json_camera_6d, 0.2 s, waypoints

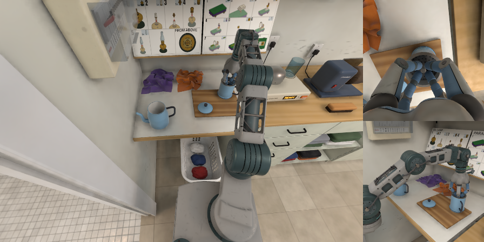R 292 -246 873, 2 51 86, 58 69 -43, 17, tips 0 -18 158, 18 0 157, 0 18 158, -18 0 157. Base. Camera 678, 0 -60 -80
{"arm": {"position": [0.292, -0.246, 0.873], "rotation": [0.813, -0.506, 0.288, 0.582, 0.692, -0.427], "gripper": 0.017, "thumb": [0.000, -0.018, 0.158], "index": [0.018, 0.000, 0.157], "middle": [0.000, 0.018, 0.158], "ring": [-0.018, 0.000, 0.157]}, "base": [0.000, 0.000, 0.000]}

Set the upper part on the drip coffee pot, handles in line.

{"arm": {"position": [0.292, -0.253, 0.861], "rotation": [0.813, -0.514, 0.274, 0.582, 0.703, -0.409], "gripper": 0.019, "thumb": [0.000, -0.018, 0.158], "index": [0.019, 0.000, 0.157], "middle": [0.000, 0.019, 0.158], "ring": [-0.018, 0.000, 0.157]}, "base": [0.000, 0.000, 0.000]}
